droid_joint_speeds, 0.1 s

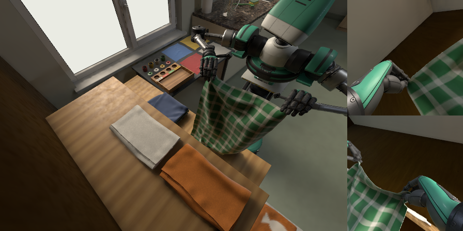R joints 97 73 -76 126 2 -19 92, 555 -117 464, 75 51 -42, 35 23 91, 0, tips 16 52 123, 22 63 126, 3 45 124, -13 47 121, -28 49 109. L joints 80 72 -66 129 -43 -47 100, 566 188 500, 100 -7 0, 2 22 -98, 0, tips 13 -49 122, 22 -52 126, 2 -51 127, -12 -47 122, -28 -49 109. Torso joints 224. Base. Camera 1048 151 949, -39 -43 -81, -68 73 -6

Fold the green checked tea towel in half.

[0.30, -0.02, -0.14, -0.13, 0.46, 0.16, -0.29, 1.00, 0.000, 0.000, 0.000, 0.000, 0.000, 0.000, 0.000, 0.000, 0.000, 0.000, 0.000, 0.000, 0.000, 0.000, 0.000, 0.07, -0.02, 0.06, -0.01, 0.16, 0.05, -0.10, 1.00, 0.000, 0.000, 0.000, 0.000, 0.000, 0.000, 0.000, 0.000, 0.000, 0.000, 0.000, 0.000, 0.000, 0.000, 0.000, 0.000, 0.000, 0.000, 0.00]
